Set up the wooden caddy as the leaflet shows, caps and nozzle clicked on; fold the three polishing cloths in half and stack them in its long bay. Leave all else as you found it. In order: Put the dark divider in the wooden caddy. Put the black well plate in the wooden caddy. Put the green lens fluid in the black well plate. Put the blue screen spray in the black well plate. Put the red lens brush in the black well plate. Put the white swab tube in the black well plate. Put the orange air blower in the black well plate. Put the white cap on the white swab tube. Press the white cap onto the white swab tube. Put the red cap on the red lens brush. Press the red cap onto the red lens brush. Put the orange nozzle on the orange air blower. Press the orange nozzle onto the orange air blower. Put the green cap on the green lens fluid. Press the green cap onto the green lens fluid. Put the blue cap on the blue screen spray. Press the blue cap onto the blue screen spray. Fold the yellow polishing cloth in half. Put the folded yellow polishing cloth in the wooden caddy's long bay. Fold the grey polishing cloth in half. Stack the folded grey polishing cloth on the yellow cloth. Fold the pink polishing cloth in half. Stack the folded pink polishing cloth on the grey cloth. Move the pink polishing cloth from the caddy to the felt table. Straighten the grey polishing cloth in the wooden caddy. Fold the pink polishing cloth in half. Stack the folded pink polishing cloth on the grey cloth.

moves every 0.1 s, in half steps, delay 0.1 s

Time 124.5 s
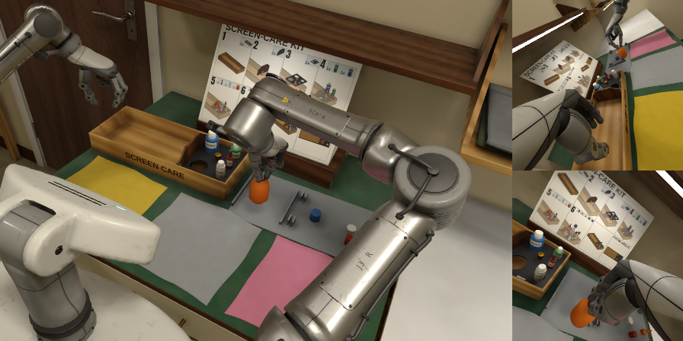C541 R516661436500600500554500584002t517540635i526558636m506558634r489547561e573599364 L415652487500600499401500487035t514475634i525424635m507424635r489457571e346641424

R446498520t499510497m500499499
R446498520t499510497i498492497
R446498520t499510497
R444496521t499510497
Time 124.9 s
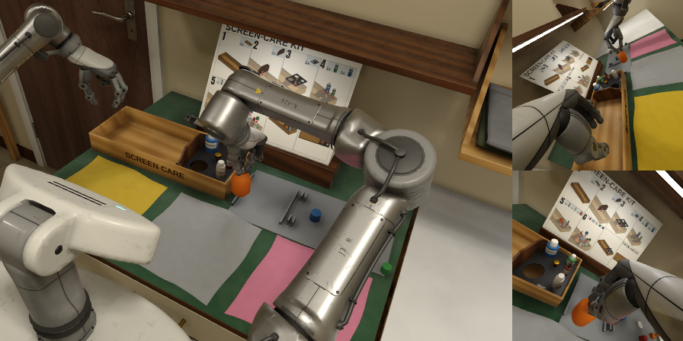C541 R505661442500600500554500584002t517540635i526558636m506558634r489547561e563598372 L415652487500600499401500487035t514475634i525424635m507424635r489457571e346641424

R444498521t499510497
R445498519t499510496
R445498519t499511496m500498499
R446496520t498511496i498491496
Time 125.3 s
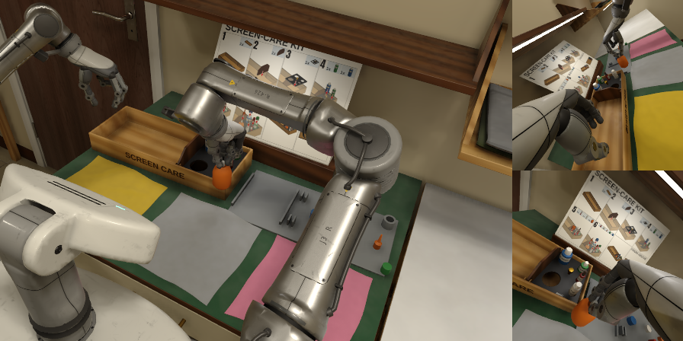C541 R493661446500600500554500584002t517540634i526558636m506558634r489547561e552598379 L415652487500600499401500487035t514475634i525424635m507424635r489457571e346641424

R446498520t498510497i498491497
R446498520t498510497
R446498522t498510497
R455498527t498511497
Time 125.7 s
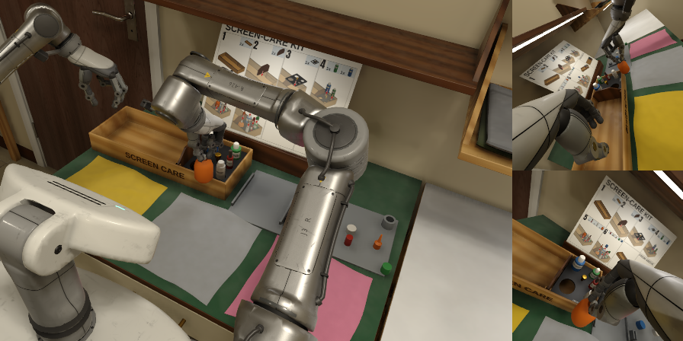C541 R481661452500600500554500584002t517540634i526558636m506558634r489547561e541599384 L415652487500600499401500487035t514475634i525424635m507424635r489457571e346641424

R469498534t498511497
R484498542t498511496
R499498551t498511496
R509500553t497511496
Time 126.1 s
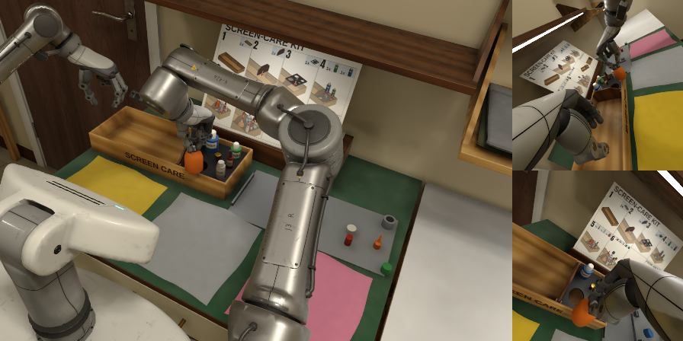C541 R477661461500600500554500584002t517540634i526558636m506558634r489547561e533602388 L415652487500600499401500487035t514475634i525424635m507424635r489457571e346641424

R512504554t497511496
R509510544t497511496
R507520525t497511497
R504524509t497510497
